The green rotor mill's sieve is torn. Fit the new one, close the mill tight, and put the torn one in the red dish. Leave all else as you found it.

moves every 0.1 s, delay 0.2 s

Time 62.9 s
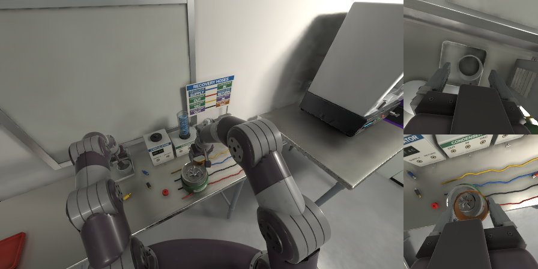C543 R495655375486594530591500541076e526559306 L377686390484595528586500550092e416589325

L501519499
L501516498
L501512498
L501506499
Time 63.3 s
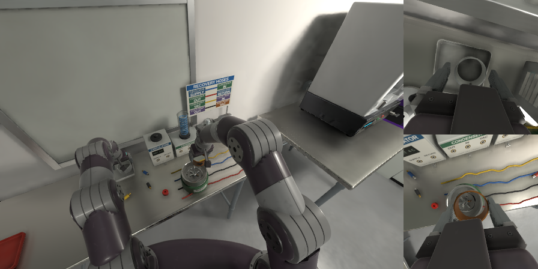C543 R495655375486594530591500541076e526559306 L377695390484595528586500550092e415597327

L501502499
hold
hold
L501498499500500501460
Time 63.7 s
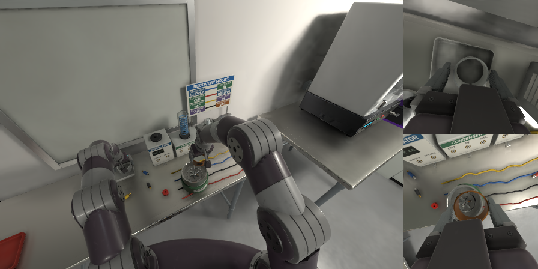C543 R495655375486594530591500541076e526559306 L377698390484595528586500550092e415600327

L501498499500500500460
L501499498500500500460
L501499498500500500490
L501499499500500500490
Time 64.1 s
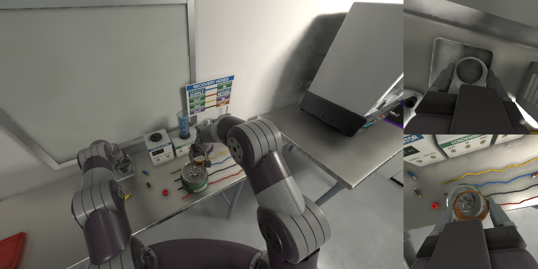C543 R495655375486594530591500541076e526559306 L377698390484595528586500550076e415600327

L501499499500500500490
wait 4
R509498505500502500500 L501489499
R519497513500505500500 L501477499
R531496521500508500500 L501463499
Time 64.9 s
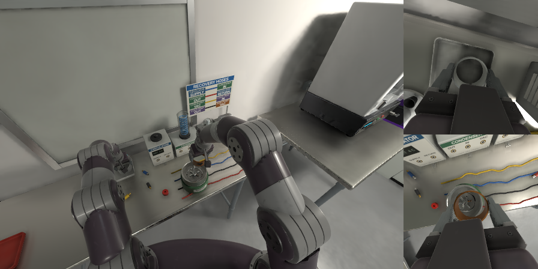C543 R495655375486594530591500541076e526559306 L377698390483595528586500550076e415600327

R539496527501510500500 L503454499
R542496530501511500500 L507452498
R542495531501511499500 L512457496500502500500
R542495531501510499500 L522466492500503500500
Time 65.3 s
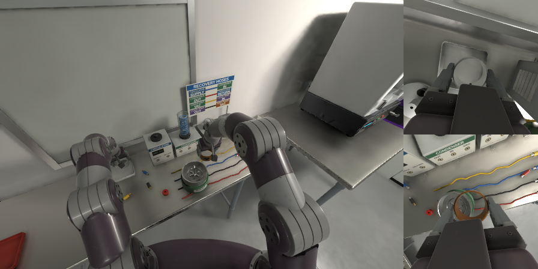C543 R507654384489595531595501531076e531561311 L377684390483594528586500550076e416589325

R542495532501510500500 L532475489500505500500
R543495531501510500500 L541484486499506500500
R542495530501509499500 L548489484499507499500
R534496524501507499500 L551492483500509499500
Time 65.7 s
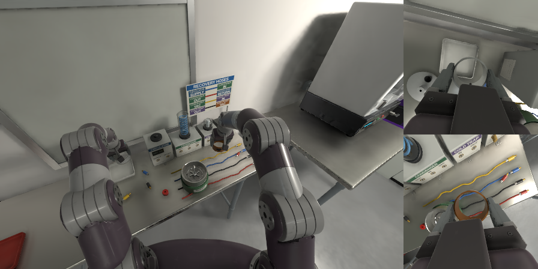C543 R525653398494595532599501516076e538566318 L386670387484594530588500547076e422575320

R525497517501505500500 L551493482500510499500
R515497510501503500500 L551492482499510499500
R508497505 L551492483499510500500
L551493485499511500500
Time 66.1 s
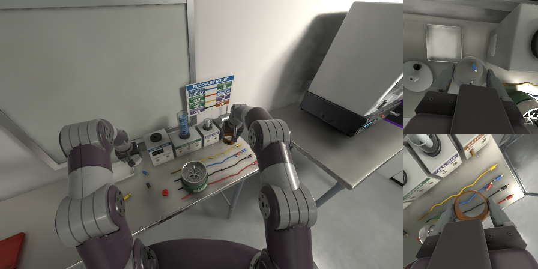C543 R539652409498595532600500505076e543573324 L407666381488594531594500535076e432565314

L552493487500512499500
R500499499 L552493488500512499500
R500499499500501500500 L552492489500512499500
L553492491499513499500
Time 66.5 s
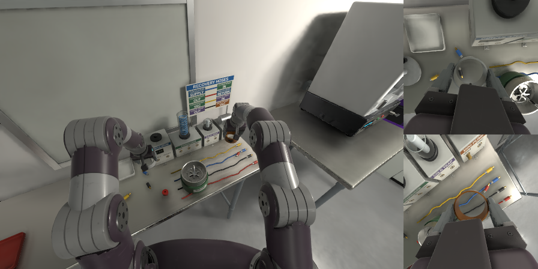C543 R541651411499594533600500504076e544574326 L429663375493594532598501520076e443558309

L554492493499514499500
L554491494500515499500
L554491495500515499500
L554491497500514499500
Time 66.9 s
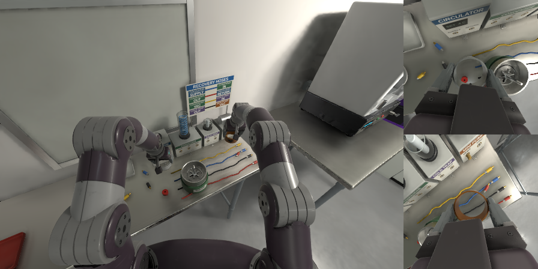C543 R541651411499595533600500503076e544574326 L451660372499595533600501501076e452555305

L553491498500514499500
L551493497500513499500
L547498497500512499500
L531508498500508499500
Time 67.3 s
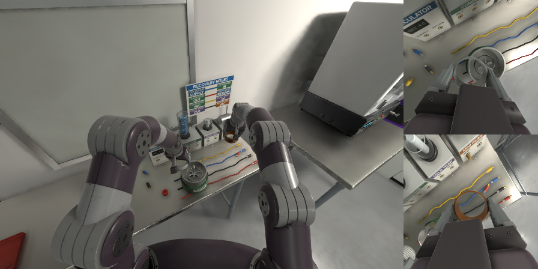C543 R541651411499595533600500503076e544574326 L474657371506595532598501480076e461553303

L514517499
L504516499
L500509499501501500500
L499504498
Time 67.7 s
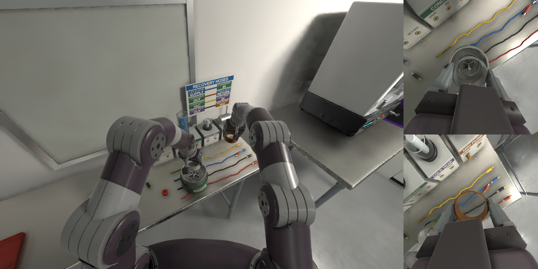C543 R541651411499594533600500503076e543574326 L488660370510595531595500469076e466556305

L500500498500500500500
hold
L500499499
hold
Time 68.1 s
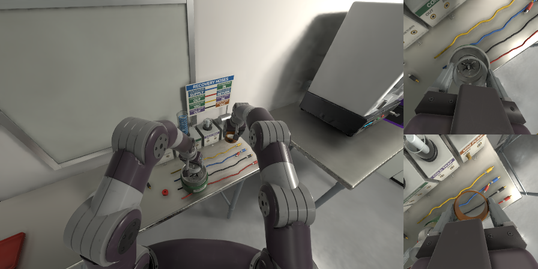C543 R541651411499594533600500503076e544574326 L488663370510594531595500469076e467558306

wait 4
R499499499 L499499499
hold
R499498498
R499498498
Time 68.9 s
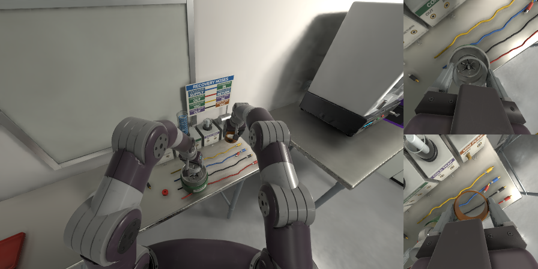C543 R541651411499595533600500503076e544574326 L488663370510595531595500469076e467558306

hold
L499501499
L499507499
L499514499
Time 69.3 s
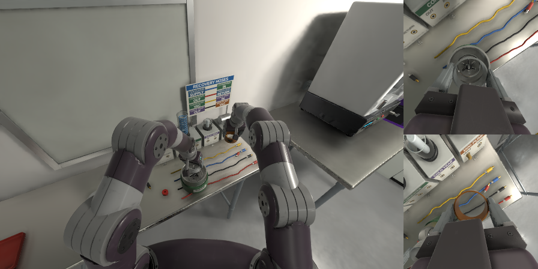C543 R541651411499594533600500503076e543574326 L488663370510595531595500469076e467558306

L499521499
L499525499
L499525499
L499524498
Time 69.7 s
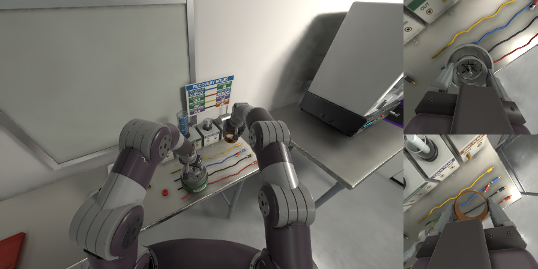C543 R541651411499594533600500503076e543574326 L487671370510595531595500469076e468561310

L500518498
L500511499
L500506499
L499505498
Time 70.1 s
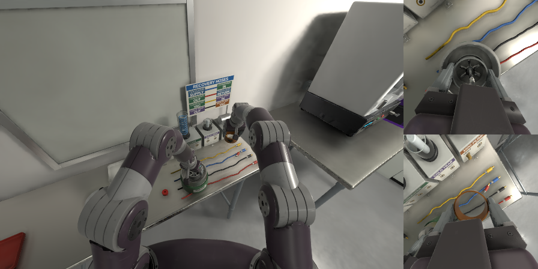C543 R541651411499594533600500503076e543574325 L487680370510595531595500469076e470568314

hold
hold
hold
L500500499500500500511
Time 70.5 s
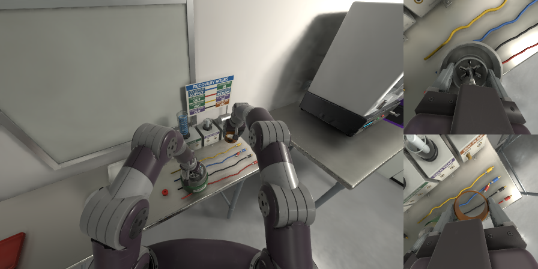C543 R541651411499594533600500503076e543574326 L487682370510595531595500469076e470569316

hold
hold
hold
L500493499
L500482499
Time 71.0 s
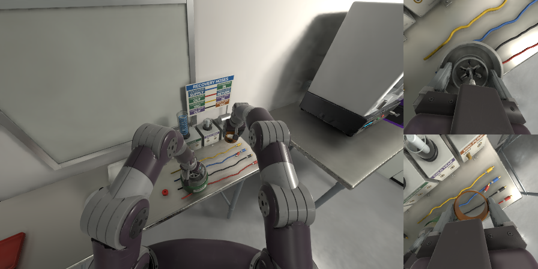C543 R541651411499595533600500503076e543574326 L487682370510595531595500469087e470569316

L500470498
L500461499
L497459498
L492462497500499500500
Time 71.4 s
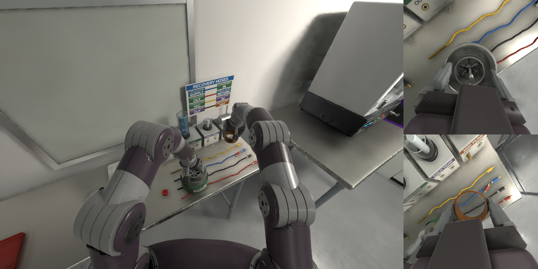C543 R541651410499595533600500503076e543574325 L487673370510594531595500469087e469565312

L480471495500497500496
L464486491499494500500
L453496488499492500496
L448500487500491500500
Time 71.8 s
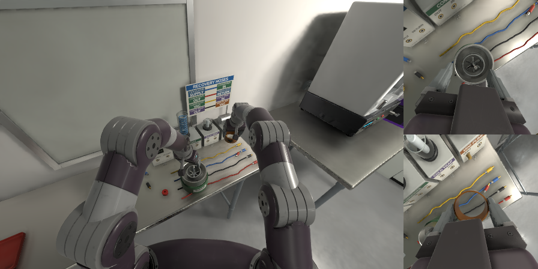C543 R541651411499595533600500503076e543574326 L481659369509594532596500472083e464555304

L446501486500490501497
L446501486500489501500
L447501486500489501496
L446500486500489501500
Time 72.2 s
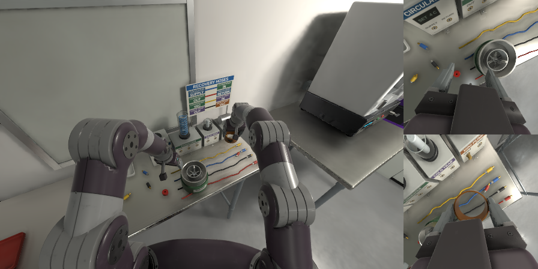C543 R541651411499595533600500503076e544574326 L459659363505594533599499485075e455552299

L446501486499488501496
L446501486499488501500
L446501486500487501497
L446501486500487501500
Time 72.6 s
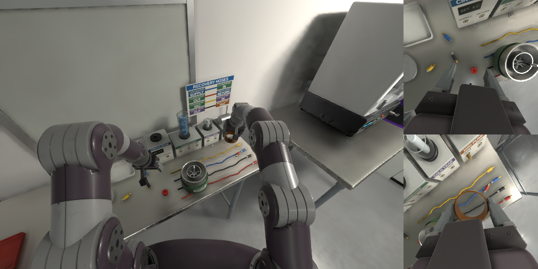C543 R541651411499594533600500503076e544574326 L436659358500594533600499502067e446551296

L447501485500488501496
L447502485500488501500
L446501486499488501497
L446501485499489501500
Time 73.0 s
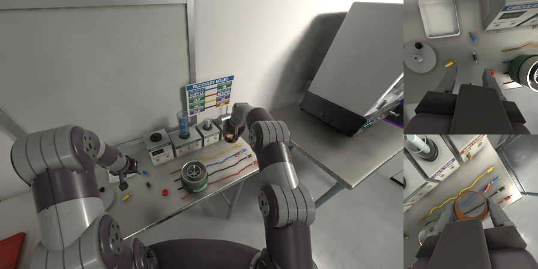C543 R541651411499594533600500503076e544574326 L413660352495594533598499520060e438552293

L446501485500489502496
L447501485500490502500
L448501486500491501496
L449502486500491501500
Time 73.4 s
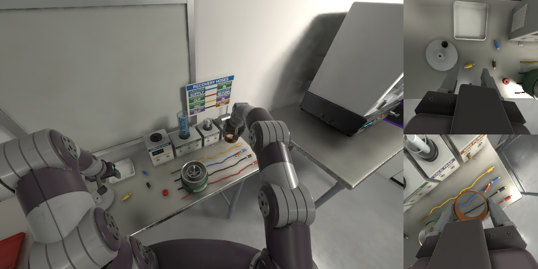C543 R541651411499595533600500503076e544574326 L390660346489594531594499535053e428554292

L453506487500492501500
L461514489500494501500
L473526492500496501495
L485538495499497501500
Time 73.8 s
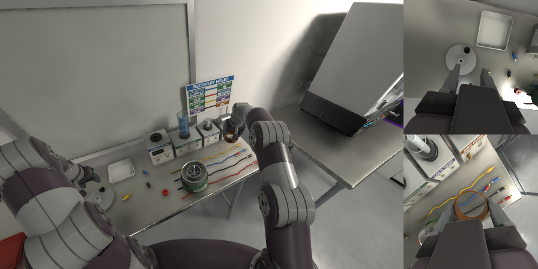C543 R541651411499594533600500503076e544574326 L369663341486595529589499545049e417559292

L493540496
L498535498
L501526498
L502516498
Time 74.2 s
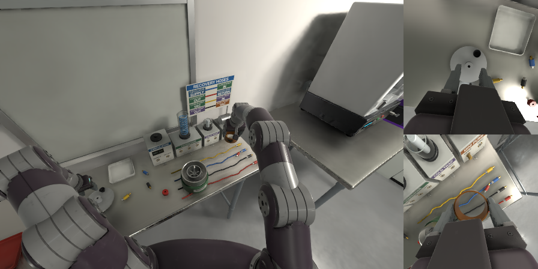C543 R541651411499595533600500503076e544574326 L363678339485595528588500548044e408569295

L502507499
L501502499
hold
hold
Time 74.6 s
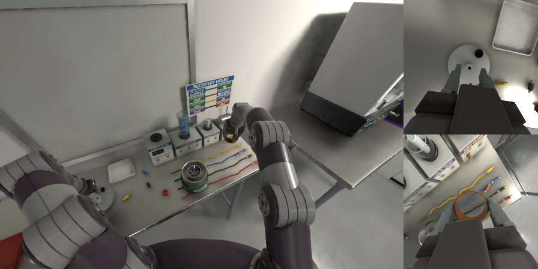C543 R541651411499594533600500503076e544574326 L363685339485595528587500548044e406575297

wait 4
L502498499
hold
L502499499
hold
hold
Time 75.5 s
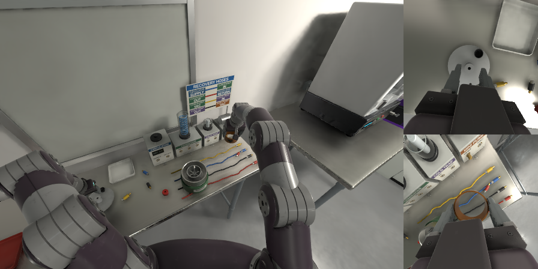C543 R541651411499595533600500503076e544574326 L363685339484595528587500548044e406575297

L501505498500493500500
L501513498500487500500
L501518498500488501500
L500520498500491501500
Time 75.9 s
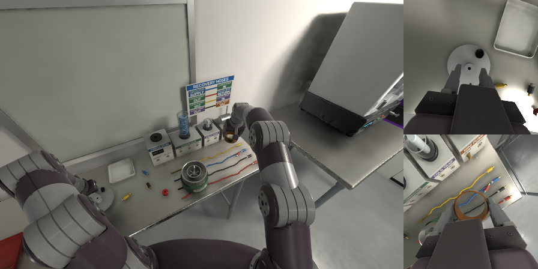C543 R541651411499594533600500503076e544574326 L363687339482595527584500555044e406575298

L501519498
L501516499
L502512498
L502507498
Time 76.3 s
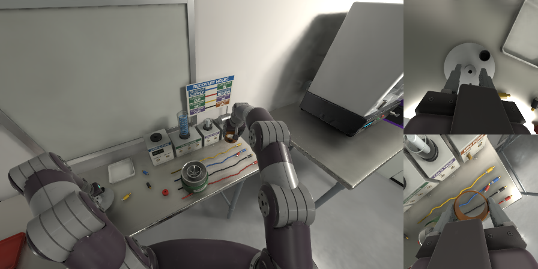C543 R541651411499595533600500503076e544574326 L363696339479595525577500563044e404581301

L501502499
hold
hold
L500498499501499500460
